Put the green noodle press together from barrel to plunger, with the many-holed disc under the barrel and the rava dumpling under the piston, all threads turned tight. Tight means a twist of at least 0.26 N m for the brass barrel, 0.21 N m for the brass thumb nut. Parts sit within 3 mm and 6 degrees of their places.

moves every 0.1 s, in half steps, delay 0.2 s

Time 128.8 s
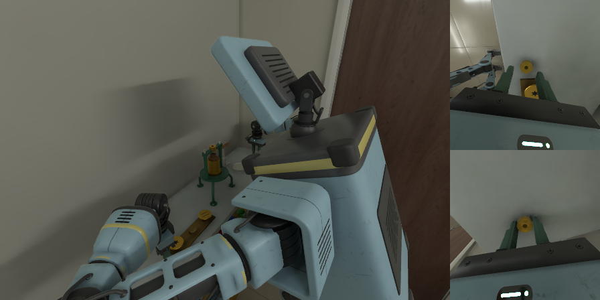C525 R546662557500600500424500565030e596591500 L440651360500600500434500575046e440590283

R499476498
R494456492500496500500
R487442480500490500500
R469432460500480500500
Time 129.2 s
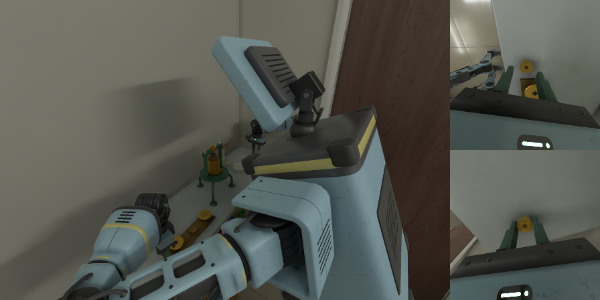C525 R545657556500600500423500564030e597589500 L441651360500600500434500575046e440590283

R453432440499472498500
R445432428499468498500
R442432423500464500500
R441432421500464500500
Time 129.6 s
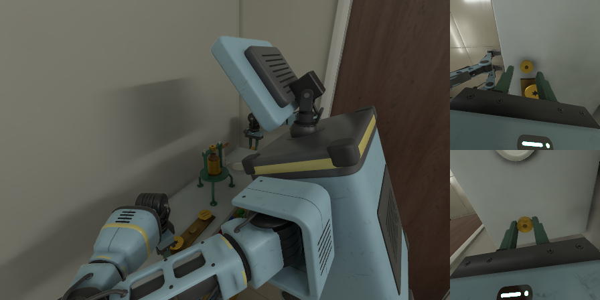C525 R537643545500600500413500549030e600583501 L441651360500600500434500575046e440590283

R441432421500464500500
R439432423500464500500
R439434423497462499500e466470499
R441434421497462499500e460466498
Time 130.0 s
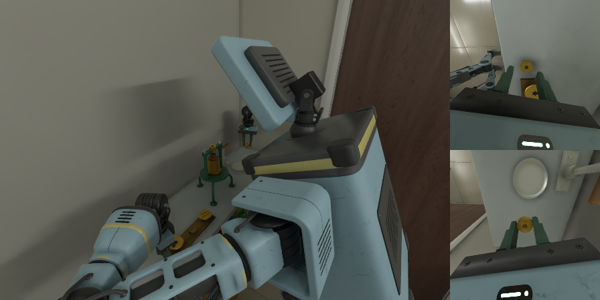C525 R524628528500600501403500524030e596578501 L441651360500600500434500575046e440590283

R442432423500464500500
R439430423500464500500
R441432421500464500500
R441434421500464500500
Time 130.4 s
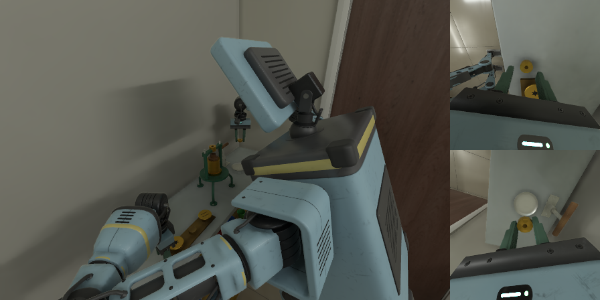C525 R513616514500600500400500500030e590573500 L441651360500600500434500575046e440590283

R442434423500464500500
R441432424500464500500
R439434423500464500500e437448470 Le500498500
R442434423500464500500e440438463
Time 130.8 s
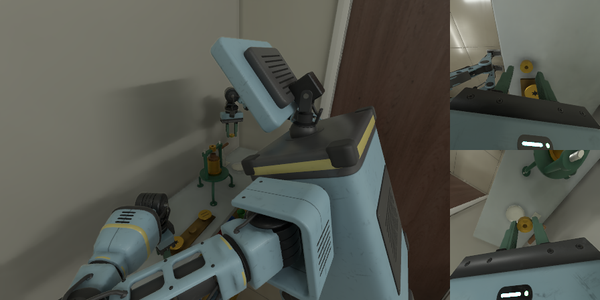C525 R499600495500600500405500470030e573565496 L441651360500600500434500575046e440590283

R445440428498466501500e445440460
R455466439498472501500e454458466
R464492452500478500500e465480475
R478510474500486500500
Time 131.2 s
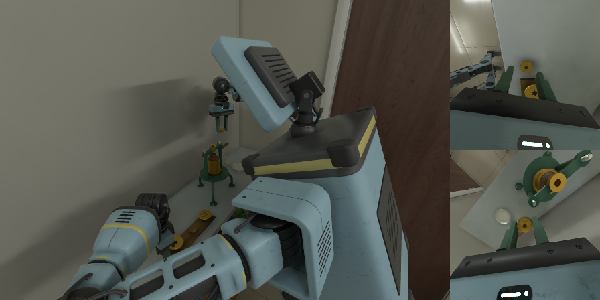C525 R487588480500600500415500448030e561553488 L440651360500600500434500575046e440590283

R492518491
R500516500
hold
hold
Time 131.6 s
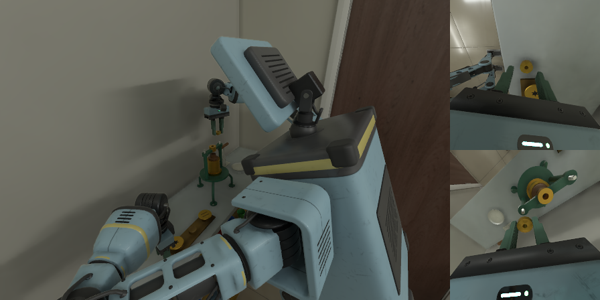C525 R485591476500600500418500442030e559553487 L441651360500600500434500575046e440590283

hold
R502504496
R507510493
R509514492503500501500
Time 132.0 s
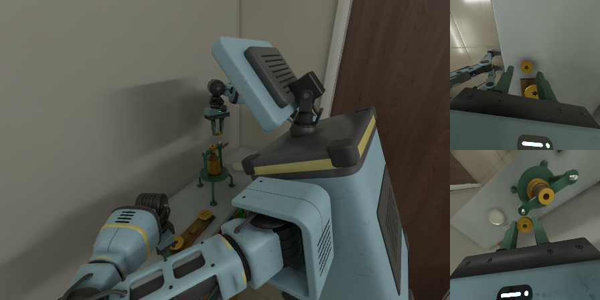C525 R485591476500600500418500443030e559554487 L440651360500600500434500575046e440590283

R507516493
R504516495
R502516499
R500516500
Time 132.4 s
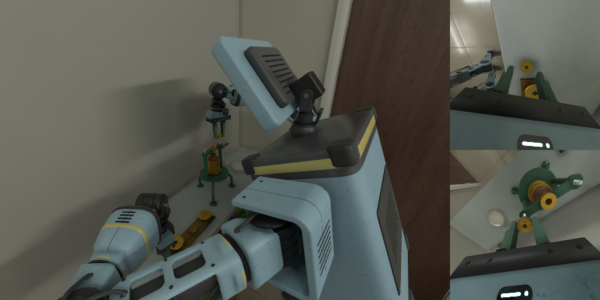C525 R486594474500600501418501442030e560554488 L441651360500600500434500575046e440590283

R500514500
R500512500
R500510500
R500506500
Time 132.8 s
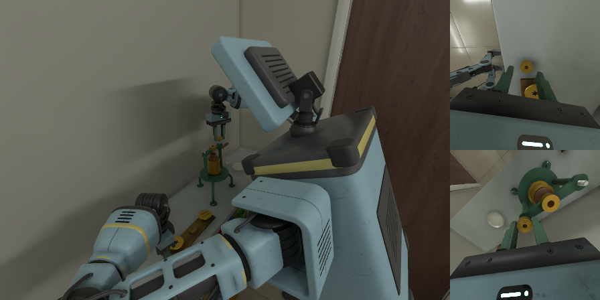C525 R486598474500600501418501443030e561556489 L441651360500600500434500575046e440590283

hold
hold
R500504500
R500508500
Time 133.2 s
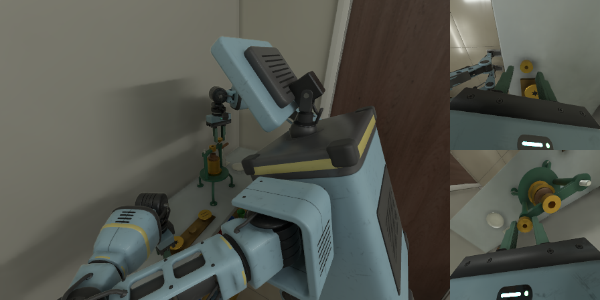C525 R486599474500600501418501443030e561557489 L441651360500600500434500575046e440590283

R500510500
R500508500500508500500
R500506500500542500500
R500506500500580500500
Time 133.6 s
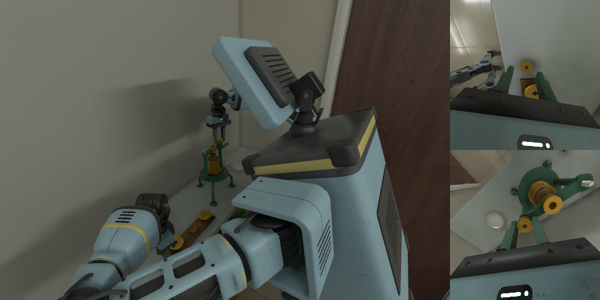C525 R486600474500600501417501444030e561557489 L441651360500600500434500575046e440590283

R498506501500600500500e502488496
R498506501498604501500
R498506501498604501500
R498506501500604500500e502488496
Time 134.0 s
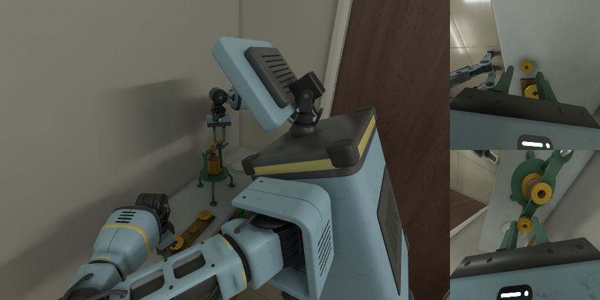C525 R487600474501600501400500506030e561555489 L441651360500600500434500575046e440590283

R498506501500604500500
R497506499500604500500
R497506499500604500500e506482494
R497506499499604503500
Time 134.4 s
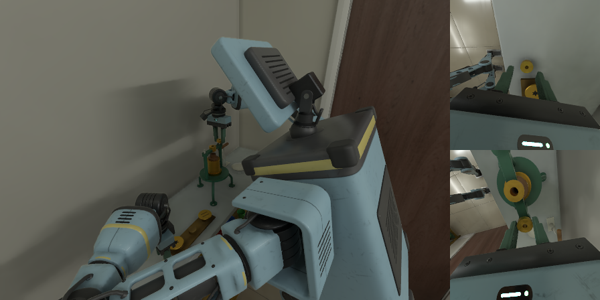C525 R487600474501600501432500573030e561553488 L441651360500600500434500575046e440590283

R498506501501604502500
R498506501500604500500
R497504502500604500500
R496504501500604500500e501480490
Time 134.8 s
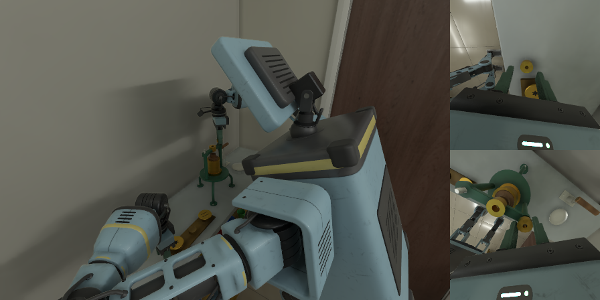C525 R487600474501600501501499600030e562549487 L441651360500600500434500575046e440590283

R497504502500604500500
R497504502501604502500
R497504502501604502500 L498502501
R497504502499604503500
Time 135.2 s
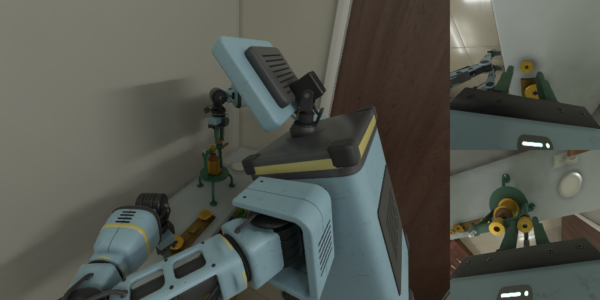C525 R487600474501600501562499578030e562546485 L441651360500600500434500575046e440590283

R497504502498604501500e502480489
R497504502498604501500
R497504502501604502500
R497504502501604502500
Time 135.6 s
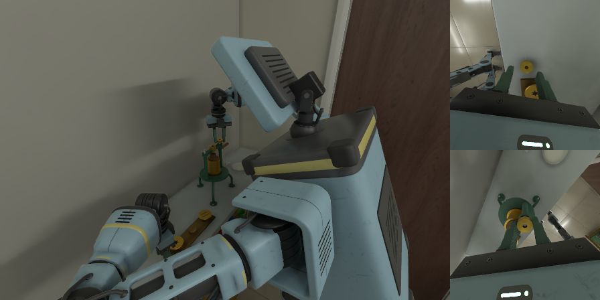C525 R487600474501600501600499505030e563541483 L441651360500600500434500575046e440590283

R497504502499604503500e499492496
R497504502499598503500
R497504502501564502500
hold
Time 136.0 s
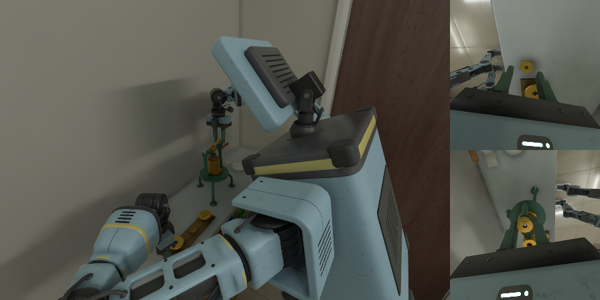C525 R487600474501600501577500436030e563539481 L441651360500600500434500575046e440590283

hold
hold
R498504501500500500510
R500504500500498500506
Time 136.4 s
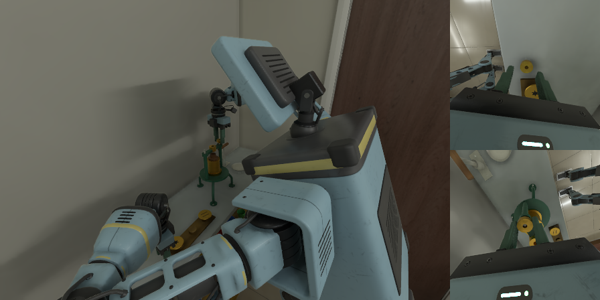C525 R487600474501600501570500428030e563538481 L441651360500600500434500575046e440590283

R500504500501488502500
R503500501501470502500
R503500501500436500500
R500500500500406500500
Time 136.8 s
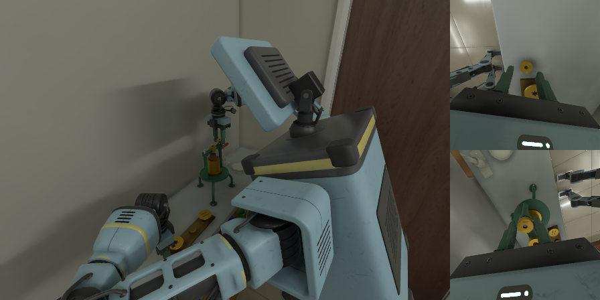C525 R487601474501600501577500436036e563539481 L440651360500600500434500575046e440590283

R498500501500392500500
R500500500502388499500
R500500500502388499500
R500500500500388500500
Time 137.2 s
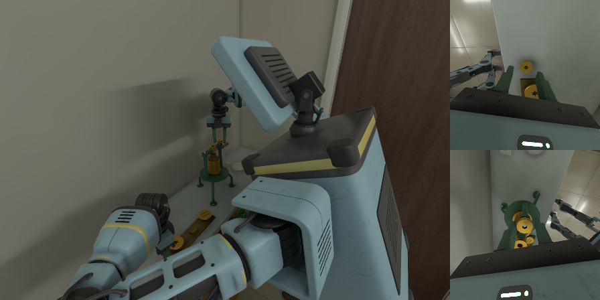C525 R487601474500600501600500506036e563544484 L440651360500600500434500575046e440590283

R500502500499388498500e498518508
R500502500502388499500
R500500500502388499500
R500500500500388500500
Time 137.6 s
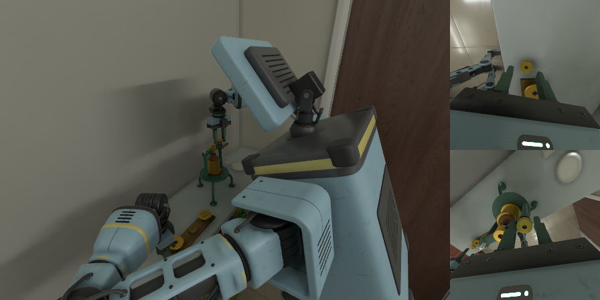C525 R487601474501600501571499571036e563547486 L440651360500600500434500575046e440590283

R500500500500388500500e500516507
R500500500500388500500
R500500500500388500500
R501502502502388499500e498512504
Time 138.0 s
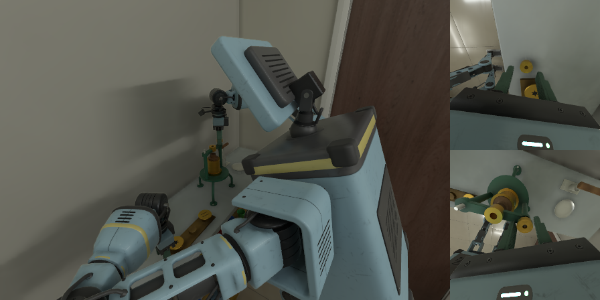C525 R487600474500600501485499599036e562552488 L440651360500600500434500575046e440590283

R500500500502388499500
R500500500500388500500
R500500500499390498500
R500502500501390497500e497512502
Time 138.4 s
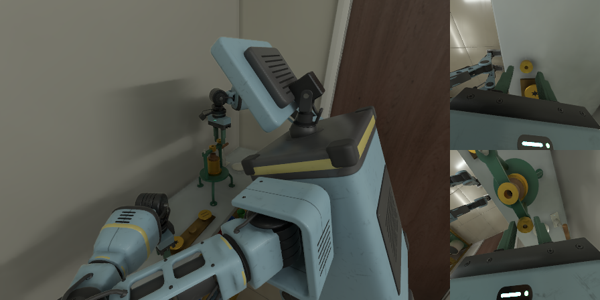C525 R487601474500600501417499556036e562555489 L440651360500600500434500575046e440590283

R500500500502388499500
R500500500500388500500
R500500500500388500500e499508503
R501502502500388500500
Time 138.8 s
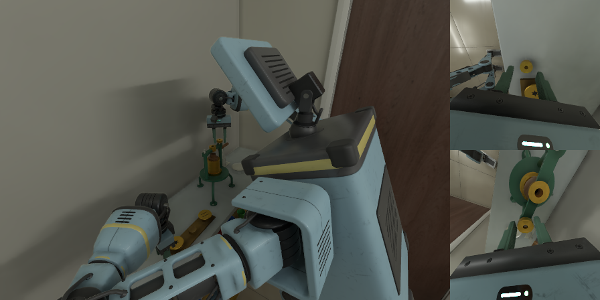C525 R487601474500600501403501478036e561558490 L440651360500600500434500575046e440590283

R500500500500388500500
R500502500501388497500
R500500500502388499500
R500500500500396500500e497506502
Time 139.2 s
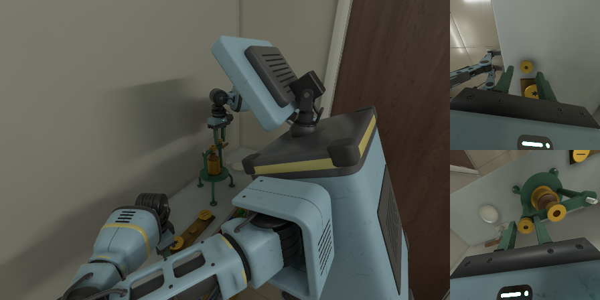C525 R487601474501600501451501413036e560561490 L440651360500600500434500575046e440590283

R500500500500434500500
R500500500500476500500
R499500498500496500500
R500500500500500500493
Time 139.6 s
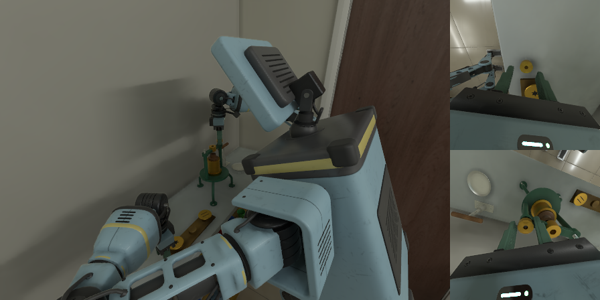C525 R487601474500600501498501400036e560562490 L440651360500600500434500575046e440590283

hold
R500500500500500500493
hold
R500500500500508500500
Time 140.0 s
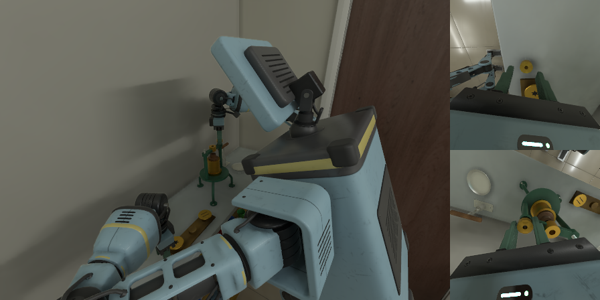C525 R487601474500600501499501400030e560562490 L440651360500600500434500575046e440590283

R500500500500546500500
R500500500500586500500
R501500502500604500500e502484496
R501500502500608500500
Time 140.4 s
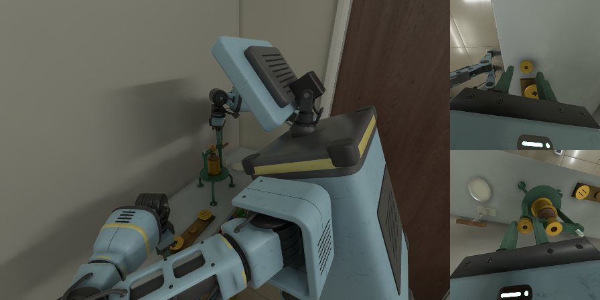C525 R487601474501600501467501406030e560561490 L440651360500600500434500575046e440590283

R501500502500608500500
R501500502498608501500
R501500502498610501500
R501500502500610500500e505486497
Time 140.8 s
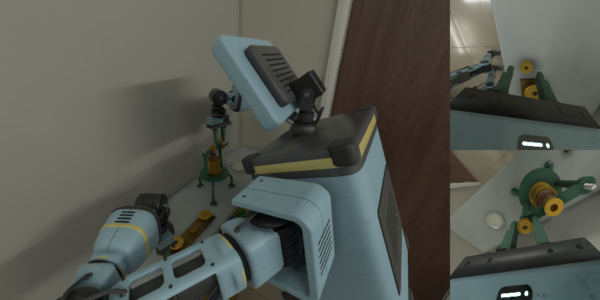C525 R487601474501600501410501457030e561559490 L440651360500600500434500575046e440589283

R501500502501610502500
R501498502501608502500
R501498502500608500500
R501498502500610500500e507482496
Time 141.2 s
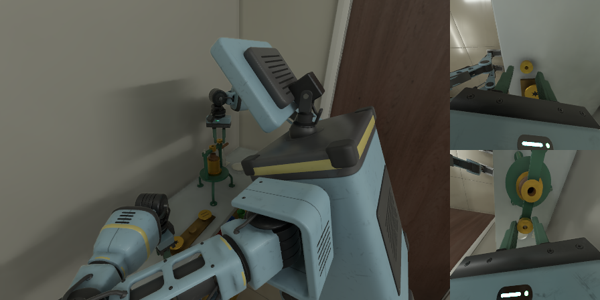C525 R486601474501600501407500536030e561556489 L440651360500600500434500575046e440590283

R501498502501610502500
R503498501501608502500
R503498501500608500500
R503498501500608500500e504478492
